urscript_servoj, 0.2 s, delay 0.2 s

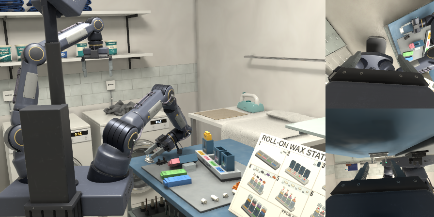R joints 21 63 -16 63 27 103 24, 441 -273 38, -47 77 -43, -85 -52 0, 64. L joints -51 34 2 49 -14 113 48, 374 -56 457, 0 0 -100, 0 -100 0, 110. Torso joints 577. Base. Camera -1294 -471 622, 98 7 -20, 6 -100 -4
servoj([0.3597, 1.1005, -0.2850, 1.1080, 0.4730, 1.7956, 0.4206]) # right
rq_move(106) # right
servoj([-0.8833, 0.5916, 0.0294, 0.8536, -0.2488, 1.9671, 0.8449]) # left
rq_move(0) # left
set_torso([0.577])
set_base([0.000, 0.000, 0.0000])

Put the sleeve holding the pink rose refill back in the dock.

servoj([0.2405, 0.9294, -0.3441, 1.2242, 0.3708, 1.7223, 0.4706]) # right
rq_move(97) # right
set_base([0.000, 0.000, 0.0001])
